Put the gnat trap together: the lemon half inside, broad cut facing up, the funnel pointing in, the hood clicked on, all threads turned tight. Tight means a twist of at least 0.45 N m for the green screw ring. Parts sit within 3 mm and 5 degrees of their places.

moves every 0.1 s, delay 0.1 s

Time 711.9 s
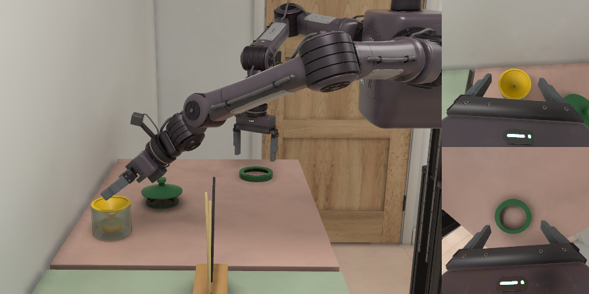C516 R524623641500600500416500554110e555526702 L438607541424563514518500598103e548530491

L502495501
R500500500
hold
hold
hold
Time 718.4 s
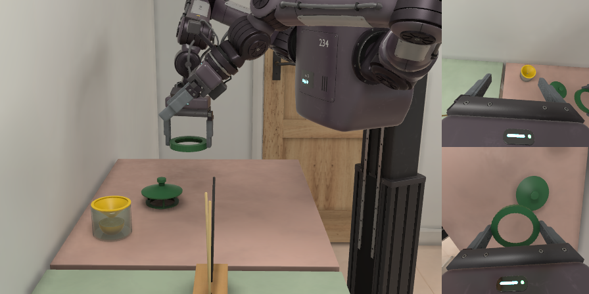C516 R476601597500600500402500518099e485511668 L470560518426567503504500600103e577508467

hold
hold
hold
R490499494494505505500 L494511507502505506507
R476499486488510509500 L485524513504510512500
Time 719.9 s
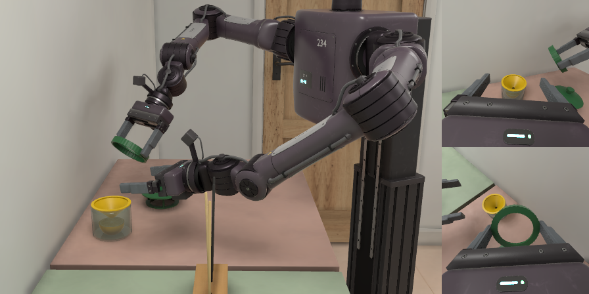C516 R439598576451569447426500568099e490528685 L452607534411518542543500590110e560550467

L502532500
L502526500e497523508
L501516500e502519505
L501506500e502509502
Le499502501
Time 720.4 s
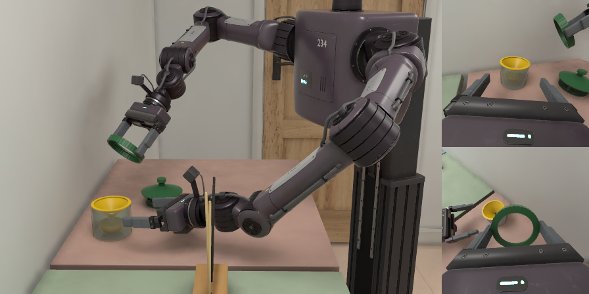C516 R438598576450567445427500568099e491528685 L452621534411518542543500590110e559558470

hold
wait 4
R502499500 L502500499
hold
hold
L499499501
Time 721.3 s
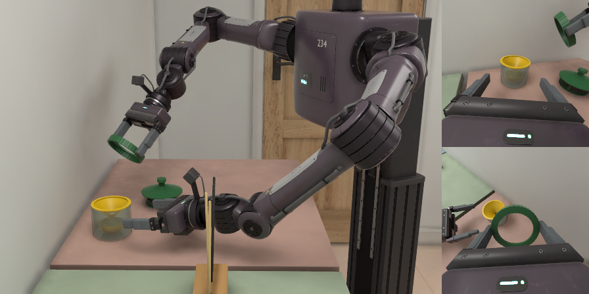C516 R438598576450567445427500568099e491528685 L453621534411518542543500590110e559559470

L490502504501500500500
L481506508
R501500500 L476508511
L474508512
L476507512
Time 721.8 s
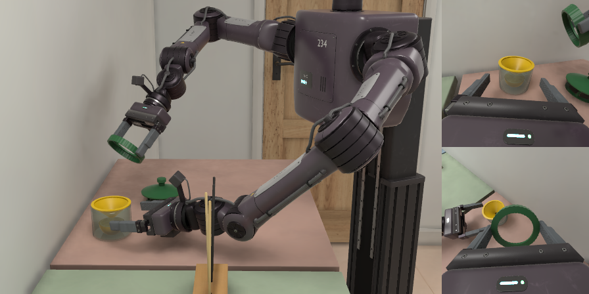C516 R438598576450567445427500568099e491528685 L442625538411517542543499590110e551563477

L480506510
L486504507
L491502505
L496500502
hold
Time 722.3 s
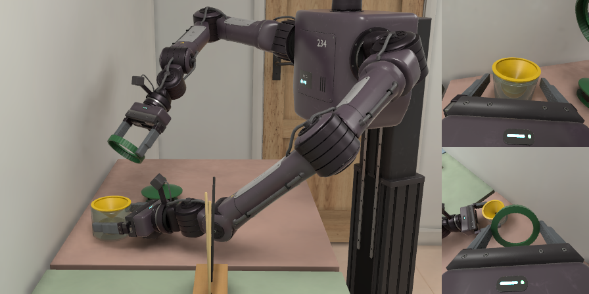C516 R438598576450567445427500568099e491528685 L434627542411518542543500590110e546567483

hold
L501499500500500501475
hold
hold
hold
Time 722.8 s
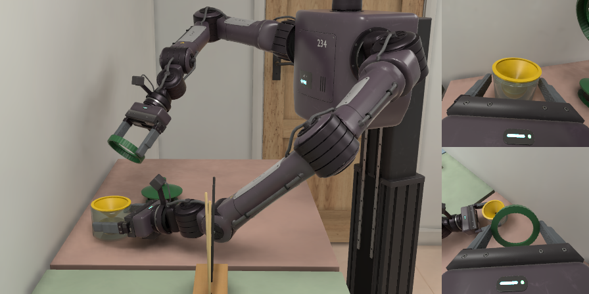C516 R438598576450567445427500568099e491528685 L434627542411517542543500590089e546567483

hold
L502499500500500500494
L502499500500500500494
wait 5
R501502490509493502500 L504498499
R501505481520484504500 L506497499
R501508473527477504500e473475444 L506498498
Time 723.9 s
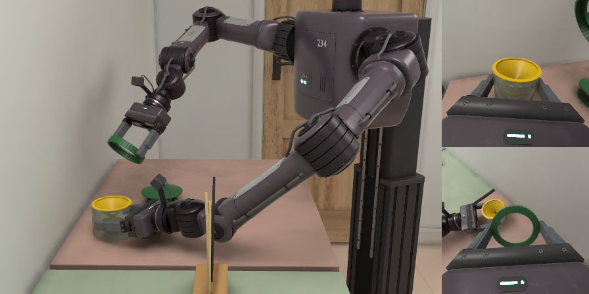C516 R438599573453571448421493561099e486525677 L435627542411517542543500590089e547567482

R501509469530472503500e476472433 L506499498
R502509468530468501500e482476427 L505500499
R502509469528466500500e489482424
R502509470526465498500
R502509470524464495500
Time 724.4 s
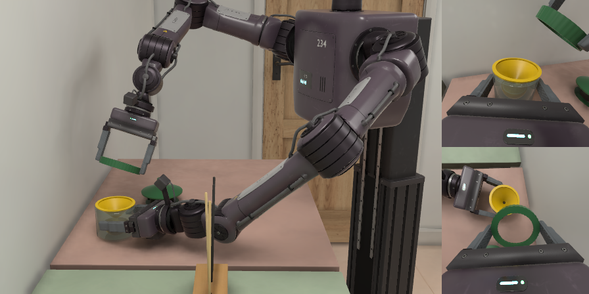C516 R438605557475593472404473497099e478513639 L436627542411517542543500590089e547566482

R503508471521465493500
R502506473518467493500
R501508478513472493500
R502512483509479494500e521529443
R502512490505488497500e515527463
